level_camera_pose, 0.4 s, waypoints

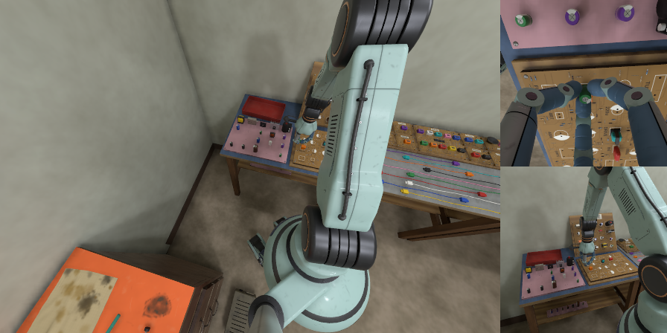R 244 658 511, 0 100 0, 75 0 66, 8, tips 0 -11 146, 12 6 146, -10 6 146. Base. Head -32 61. Camera 728, 0 87 48, 100 0 0
R561664378500600500575500566008t500500500i500500500m500500500 B500500500 E500500

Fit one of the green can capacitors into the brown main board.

R579666373500600500600500506000t500508497i489494494m511494494 E500499
